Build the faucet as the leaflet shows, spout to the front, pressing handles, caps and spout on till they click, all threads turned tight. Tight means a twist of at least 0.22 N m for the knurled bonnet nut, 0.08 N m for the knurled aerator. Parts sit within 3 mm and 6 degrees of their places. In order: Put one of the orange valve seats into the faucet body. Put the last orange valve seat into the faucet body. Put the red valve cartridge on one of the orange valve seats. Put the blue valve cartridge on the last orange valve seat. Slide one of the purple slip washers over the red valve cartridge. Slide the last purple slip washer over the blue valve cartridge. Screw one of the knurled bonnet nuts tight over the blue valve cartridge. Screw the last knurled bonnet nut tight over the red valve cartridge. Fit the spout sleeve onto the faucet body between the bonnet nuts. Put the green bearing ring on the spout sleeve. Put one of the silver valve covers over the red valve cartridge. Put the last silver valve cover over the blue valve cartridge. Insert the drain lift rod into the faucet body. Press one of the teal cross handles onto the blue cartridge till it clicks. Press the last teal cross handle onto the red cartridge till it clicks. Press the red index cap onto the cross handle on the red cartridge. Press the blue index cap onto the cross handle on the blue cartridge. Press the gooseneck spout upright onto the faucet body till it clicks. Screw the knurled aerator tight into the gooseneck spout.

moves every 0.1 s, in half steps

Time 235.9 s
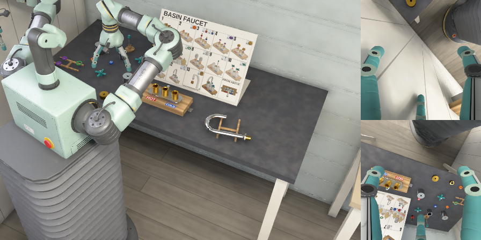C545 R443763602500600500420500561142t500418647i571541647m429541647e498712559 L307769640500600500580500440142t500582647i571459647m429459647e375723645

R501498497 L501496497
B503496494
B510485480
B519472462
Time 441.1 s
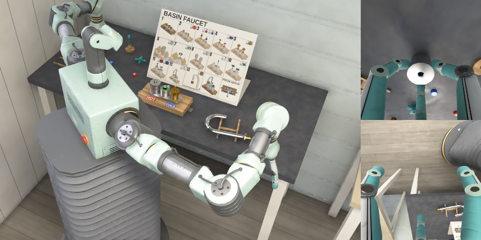C545 R576772473500600500448500585142t500418647i571541647m429541647e538733417 L407828719500600500572500570045t500530647i526484647m474485647e380750656

Lt500482493i480512490m521512490
Lt500483494
Lt500484494i481512491
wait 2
L498466499
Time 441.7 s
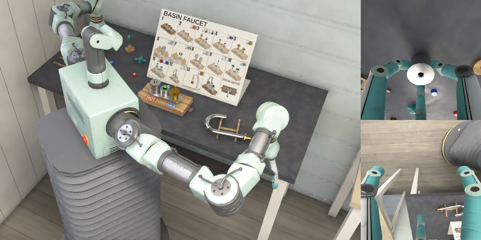C545 R576772473500600500448500585142t500418647i571541647m429541647e538733417 L407828719500600500572500570044t500530646i526485646m474485646e380750656

L503440492500498500500
L533434465500490500500
L567448430500482500500
L594460403500476500500
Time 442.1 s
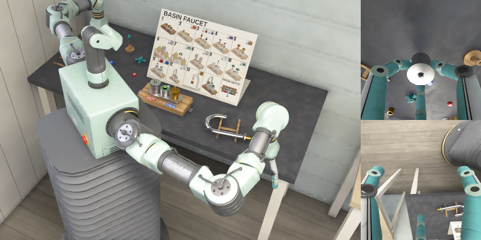C545 R576772473500600500448500585142t500418647i571541647m429541647e538733417 L412819714499600500568501573044t500530646i526485646m474485646e376749654

L606462390500472500500
L611464387500470500500
L611464387498470499500
L611466387498470499500
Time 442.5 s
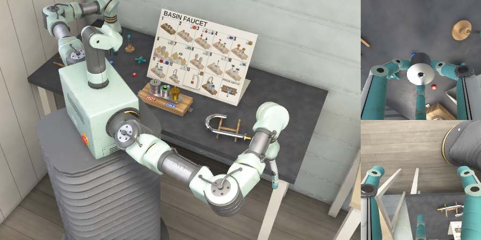C545 R576772473500600500448500585142t500418647i571541647m429541647e538733417 L430813696499600500555500583044t500530646i526485646m474485646e374748653

L610466385498470499500
L610466385498470499500i481511492m519513491
Re500500500 L610464385498470499500e567480527
L610464385498470499500e583472530
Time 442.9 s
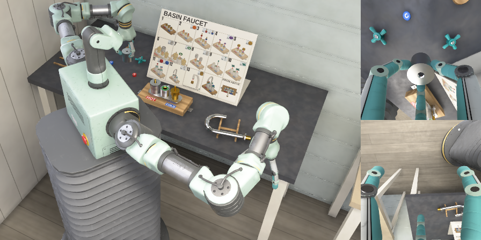C545 R576772473500600500448500585142t500418647i571541647m429541647e538733417 L450808676500600500540500592044t500530646i525485646m474485646e382746657

L611464387500470500500e597474532
L611466387500468500500e606476530
L611466387498468499500e620474525
L610466385498468499500e626478520
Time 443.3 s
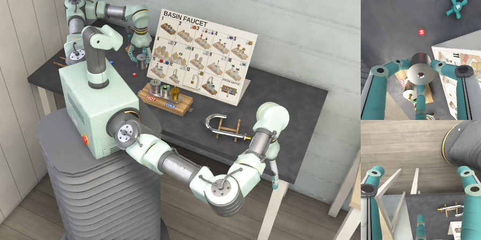C545 R576772473500600500448500585142t500418647i571541647m429541647e538733417 L469803657499600500523500597044t500530646i525485646m474485646e399742662

L609464387498470499500e638476511
L609466387498470499500
L610466388498470499500
L611468387498470499500
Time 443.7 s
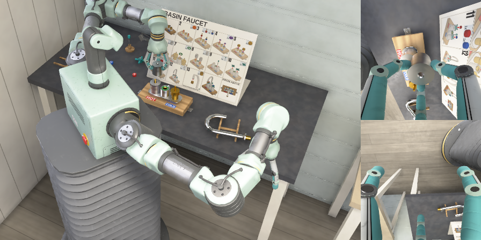C545 R576772473500600500448500585142t500418647i571541647m429541647e538733417 L488797638500600500505500600044t500530646i525485646m474485646e423738663

L606472390498470499500
L587484408498476499500
L564496431500484500500
L534504460
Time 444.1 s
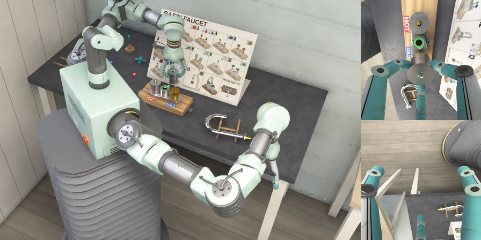C545 R576772473500600500448500585142t500418647i571541647m429541647e538733417 L505794621500600500490500600044t500530646i525485646m474485646e445737659

hold
L500500497498498499500
hold
hold
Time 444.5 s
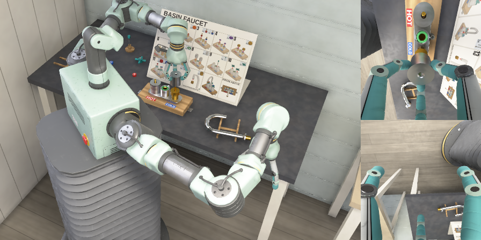C545 R576772473500600500448500585142t500418647i571541647m429541647e538733417 L507795619500600500489500599044t500530646i525485646m474485646e448737658

hold
hold
hold
L495498503
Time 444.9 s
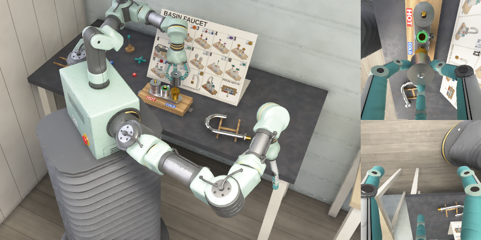C545 R576772473500600500448500585142t500418647i571541647m429541647e538733417 L507795619500600500488500599044t500530646i525485646m474485646e448737658

hold
hold
hold
hold
L497514500
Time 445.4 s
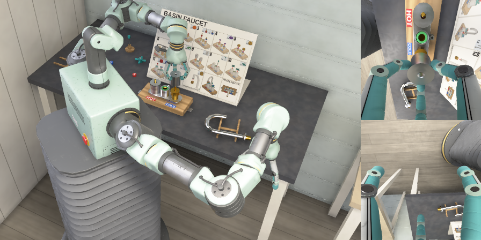C545 R576772473500600500448500585142t500418647i571541647m429541647e538733417 L506795619500600500488500599044t500530646i525485646m474485646e447737658

L496530502501500498500
L496548502
L496554502
L496548499i482512492
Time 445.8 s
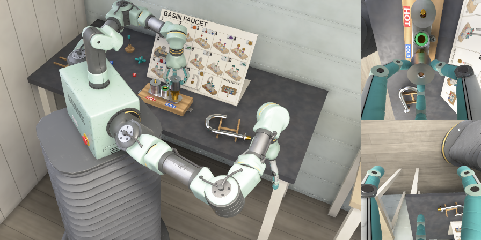C545 R576772473500600500448500585142t500418647i571541647m429541647e538733417 L506803620500600500488500599044t500530646i525485646m474485646e447742659

L497536500
L497520500
hold
L497500500
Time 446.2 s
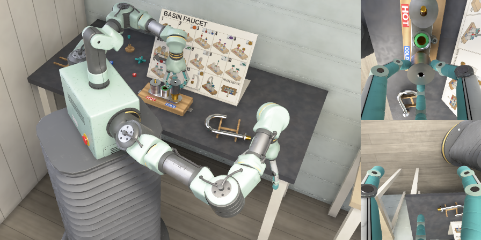C545 R576772473500600500448500585142t500418647i571541647m429541647e538733417 L506807620500600500488500599044t500530646i526485646m474485646e448745659

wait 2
L497516500
L497532500
L497546500
L497544500
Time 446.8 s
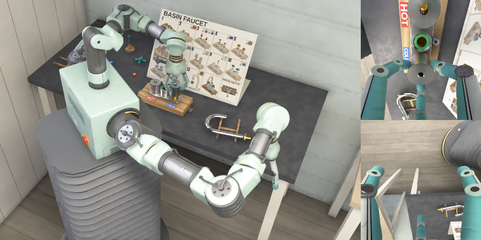C545 R576772473500600500448500585142t500418647i571541647m429541647e538733417 L506811620500600500489500599044t500530646i526485646m474485646e448748659

L497536500
L497526500t500488496i486509495m515510494
Lt500496499i495503499m505503499
Lt500501500i501500500m499500500
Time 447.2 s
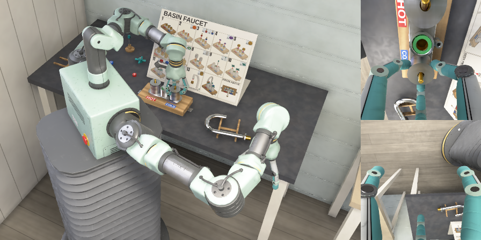C545 R576772473500600500448500585142t500418647i571541647m429541647e538733417 L506817619500600500488500599045t500530646i526485646m474485647e448751659

Lt500502500i502499500m498499500
Lt500503500i502499500m497499500
Lt500504500i503498500m497498500
Lt500504500i504498500m496498500
Lt500503500
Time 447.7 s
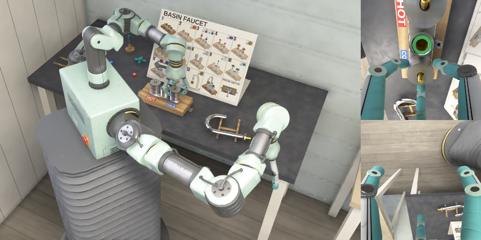C545 R576772473500600500448500585142t500418647i571541647m429541647e538733417 L506817620500600500488500599054t500535647i530483647m470483647e448751659

hold
hold
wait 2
L497458500
L494422505t500496500i497502500m504502500
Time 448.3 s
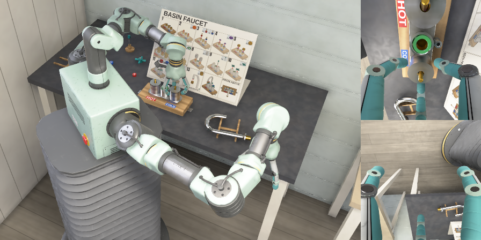C545 R576772473500600500448500585142t500418647i571541647m429541647e538733417 L506814620500600500488500599058t500537647i532482647m468482647e448751659

L477404530t500488500i490506500m511506500
L453418560t500488500i490506500m511506500
L431446591t500497499i496502499m504502499
L419472614t500492497i489506496m511506496
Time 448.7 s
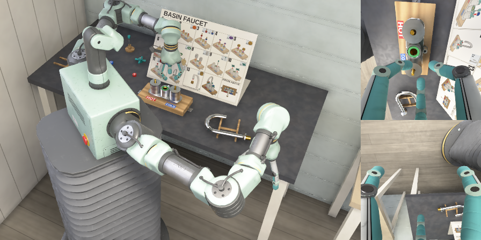C545 R576772473500600500448500585142t500418647i571541647m429541647e538733417 L499801630500600500489500599037t500527646i523487646m477487646e438742661

L411490623500498500500t500498499i498501499m503501499e377490518
L410496628t500492498i492505497m509505497e380492510
L410498625t500489496i488507494m513507494
L410498625t500501501i500500501m500500501
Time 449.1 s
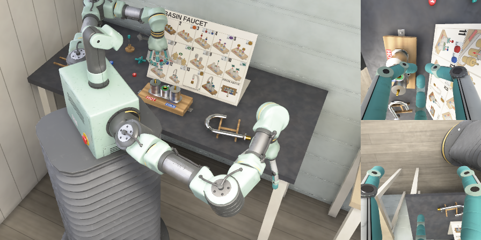C545 R576772473500600500448500585142t500418647i571541647m429541647e538733417 L484801652501600500488500599013t500516643i512493642m489493642e416741664

L410498625t500506503i506496504m493496504
L410498625502498501500i509495505
L410498625
L412498626
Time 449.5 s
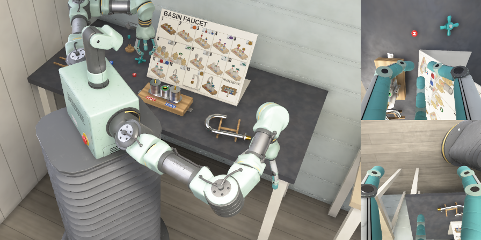C545 R576772473500600500448500585142t500418647i571541647m429541647e538733417 L469801674500600500487500599031t500524646i520488646m480488647e400742662

L415498629
L421498631500498500500
L430498635
L439498637
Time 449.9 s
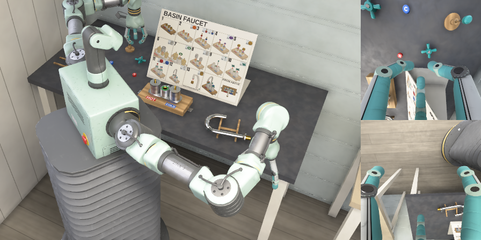C545 R576772473500600500448500585142t500418647i571541647m429541647e538733417 L456801697501600499486501599031t500524647i521488646m480488647e394743661

L450498639
L458498635
L469496615
L475496590
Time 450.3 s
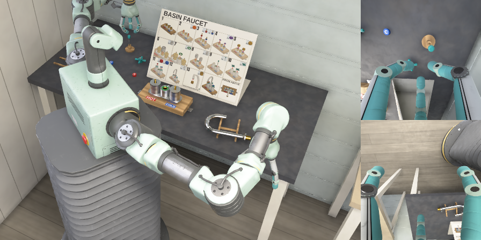C545 R576772473500600500448500585142t500418647i571541647m429541647e538733417 L449801719501600499486501599031t500524647i521488646m480488647e404742663

L487496556
hold
L498496506
L498496499502498501500
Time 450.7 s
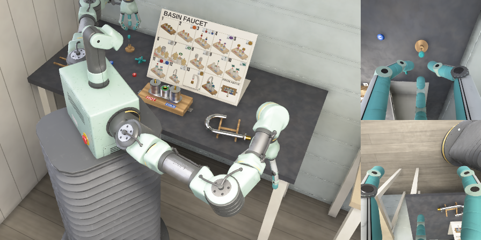C545 R576772473500600500448500585142t500418647i571541647m429541647e538733417 L448801724500600499486501599031t500524647i521488646m480488647e411742664

hold
hold
L490512503
L482528506503500500500
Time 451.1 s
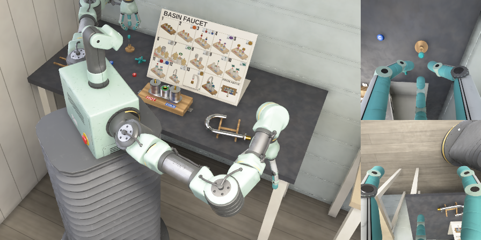C545 R576772473500600500448500585142t500418647i571541647m429541647e538733417 L447802725500600500485500599031t500524647i521488646m480488647e411742664

L482544506
L488552503t500497500i497502500m502502500
L496554499t500497499i496502499m504503498
L497552498t500497500i497501500m502501500
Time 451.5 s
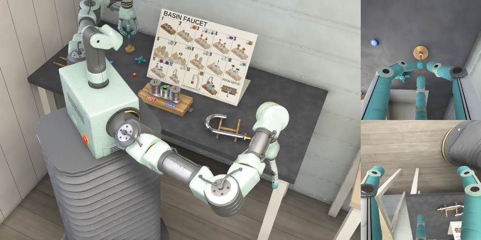C545 R576772473500600500448500585142t500418647i571541647m429541647e538733417 L445811726500600501485499599026t500521646i518490646m482490646e410746664

L500540497t500497499i497502499m504502499
L500528497t500499501i500500501m500500501
L500514497
L500504497500500500500
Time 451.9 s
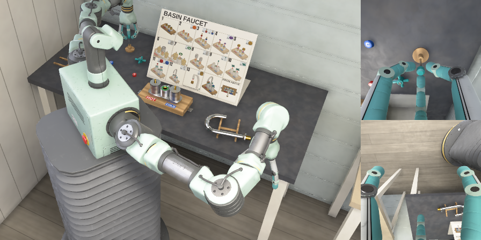C545 R576772473500600500448500585142t500418647i571541647m429541647e538733417 L445816726500600501485499599024t500520647i518490647m483490647e411749664

hold
Lt500495500i496503500m504502500
Lt500494500i495503500m505503500
Lt500494500i495503500m505503500
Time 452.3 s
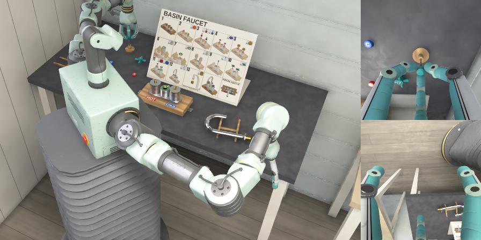C545 R576772473500600500448500585142t500418647i571541647m429541647e538733417 L445816726500600500485500599016t500515647i514492647m486492647e411749664

Lt500494500i494503500m505503500
Lt500497498i496502498m503502498
Lt500495497i493504496m507504496
Lt500492495i489507493m511506493
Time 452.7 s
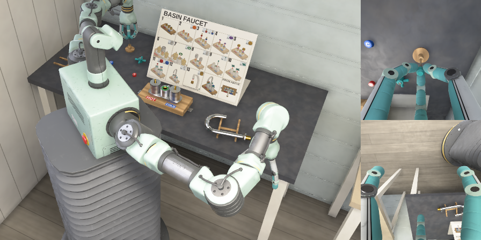C545 R576772473500600500448500585142t500418647i571541647m429541647e538733417 L445816726500600500485500599012t500513647i512493647m488493647e411749664

hold
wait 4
L498496496
L499496494
hold
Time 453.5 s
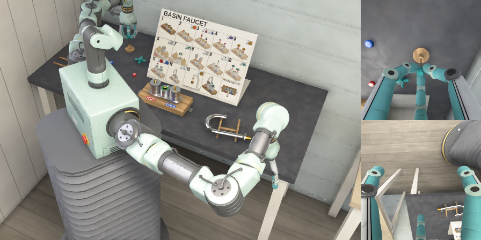C545 R576772473500600500448500585142t500418647i571541647m429541647e538733417 L445816725500600500485500599011t500513646i512493647m488493646e411749664

hold
hold
L498464499
L498430496
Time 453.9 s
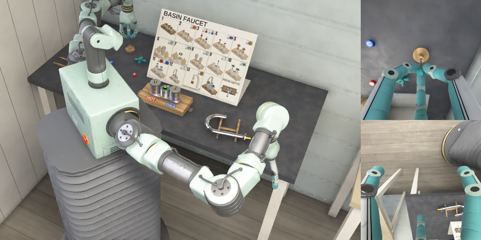C545 R576772473500600500448500585142t500418647i571541647m429541647e538733417 L446814725500600501485499599011t500513646i512493647m488493646e411749664

L498396496
L500390490e501446498
L510414462e475454496
L520448429
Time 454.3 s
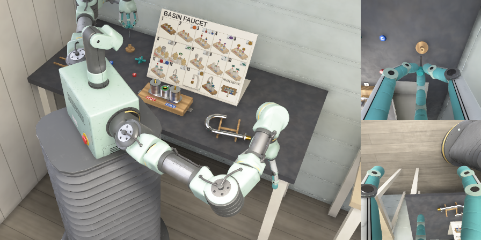C545 R576772473500600500448500585142t500418647i571541647m429541647e538733417 L447798722500600501485499599011t500513646i512493647m488493646e408740663

L530476397
L537484374500502500500
L546486363
L555484358
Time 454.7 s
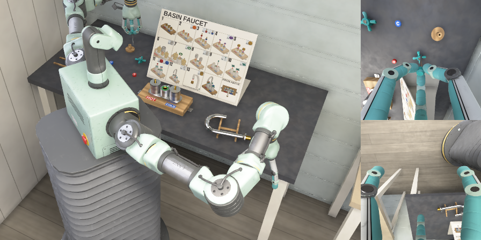C545 R576772473500600500448500585142t500418647i571541647m429541647e538733417 L453795702500600502486498599011t500513646i512493647m488493646e396740661

L562486358
L571486363497502500500
L576490367
L584492370
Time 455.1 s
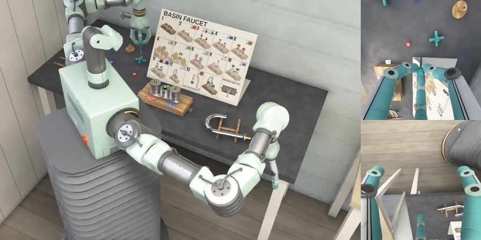C545 R576772473500600500448500585142t500418647i571541647m429541647e538733417 L466793679499600501486499599011t500513646i512493647m488493646e396740661

R498498499 L585492371498502499500
L587492372e581484510
L587490375498502499500
L587490375
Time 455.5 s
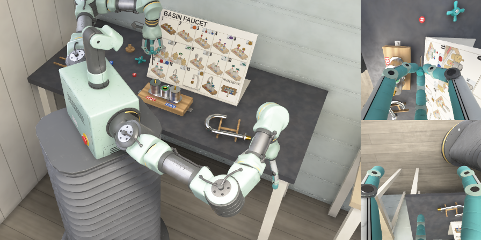C545 R576772473500600500448500585142t500418647i571541647m429541647e538733417 L481792657500600501487499599011t500513646i512493647m488493646e409737663

L587492375
L586496374498502499500
L575502388
L558510413
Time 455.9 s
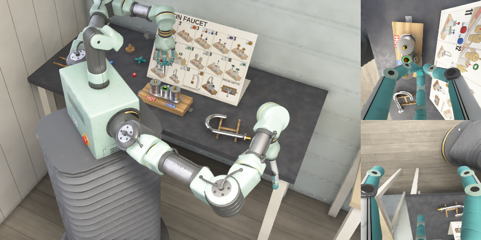C545 R576772473500600500448500585142t500418647i571541647m429541647e538733417 L495792637500600501488499599011t500513646i512493647m488493646e428736663

L536512444
L517510472
hold
hold
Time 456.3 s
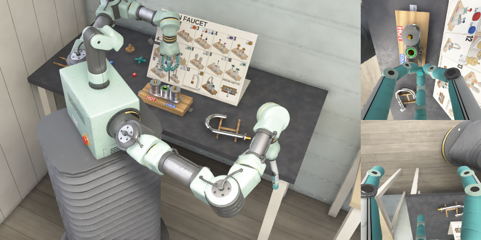C545 R576772473500600500448500585142t500418647i571541647m429541647e538733417 L499794632500600501488499599011t500513646i512493647m488493646e435737662

hold
hold
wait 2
L498498503
Li489507493
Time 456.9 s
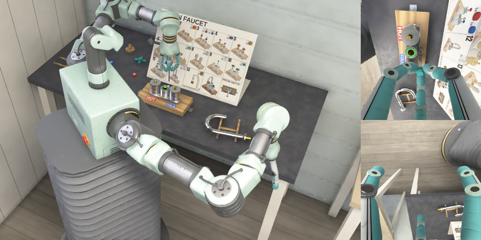C545 R576772473500600500448500585142t500418647i571541647m429541647e538733417 L499794632500600501488499599011t500513646i512493647m488493646e435737662

hold
L496498502
hold
hold
hold
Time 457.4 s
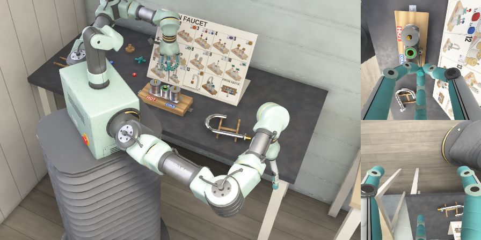C545 R576772473500600500448500585142t500418647i571541647m429541647e538733417 L499794632500600501488499599011t500513646i512493646m488493646e435737662

L494508501499500494500
L492516501499500489500
L490526503499500489500
L493528499
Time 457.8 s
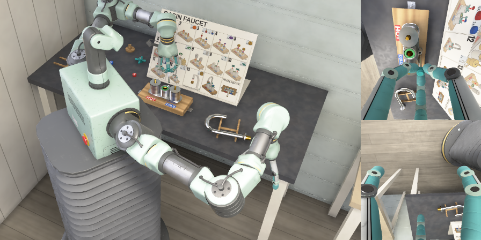C545 R576772473500600500448500585142t500418647i571541647m429541647e538733417 L498797632505600500488501599011t500513646i512493646m488493646e432740662

L494524501
L498518499
hold
L498504499
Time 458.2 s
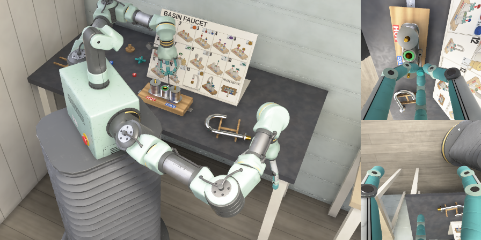C545 R576772473500600500448500585142t500418647i571541647m429541647e538733417 L498800632506600500488501599011t500513646i512493646m488493646e431742663

hold
hold
hold
L497516500
L497534500
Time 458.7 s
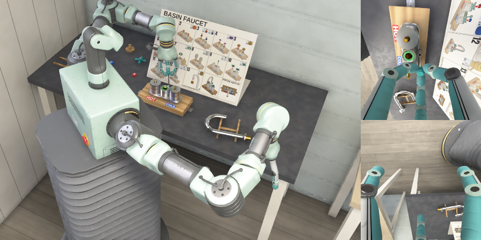C545 R576772473500600500448500585142t500418647i571541647m429541647e538733417 L498802632506600500488501599011t500513646i512493646m488494646e431743663

L497542500
L497542500t500494498i493505497m507504497
L499526502t500501500i501500500m499500500
Lt500505501i505496502m495498502
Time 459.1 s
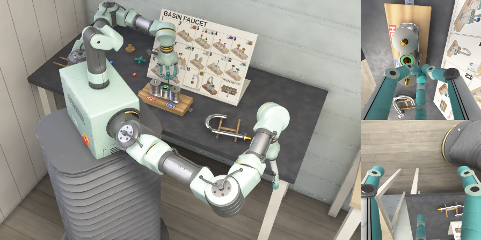C545 R576772473500600500448500585142t500418647i571541647m429541647e538733417 L498808633505600500488501599004t500511645i508496644m491495644e431746663

Lt500506501i506496502m494497502
Lt500506501i506496502m494497501
Lt500505500i506497501m495497500
Lt500505500i506496501m495497500
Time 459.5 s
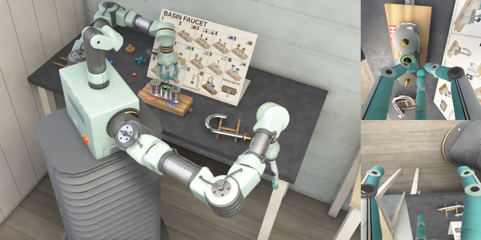C545 R576772473500600500448500585142t500418647i571541647m429541647e538733417 L498808632506600500488501599019t500518646i515492646m485492645e431746663

Lm496497501
Lt500503501
hold
hold
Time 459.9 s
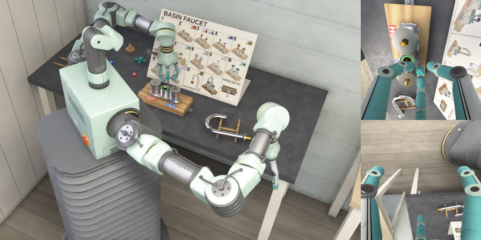C545 R576772473500600500448500585142t500418647i571541647m429541647e538733417 L498808632506600500488501599027t500522647i519489646m482490646e431746663

Lm499499500
hold
hold
L497458500t500506500i506497500m495497500
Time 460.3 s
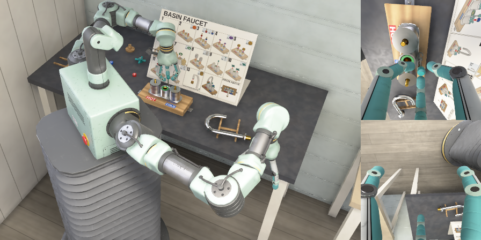C545 R576772473500600500448500585142t500418647i571541647m429541647e538733417 L498808632506600500488501599028t500522647i519489646m481489646e431746663

L491428505500498500500m495497500
L461434528500488500500
L422474551499474502500i502499500
L392506573496462502500e378506506
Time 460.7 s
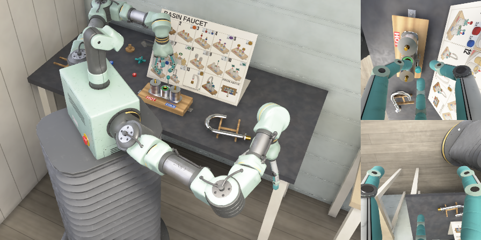C545 R576773473500600500448500585142t500418647i571541647m429541647e538733417 L491799638505600500479501598040t500528647i524486646m476486646e425742664

L376520584496456502500
L373522588498456503500
L373524588499456504500
L374524587499456504500
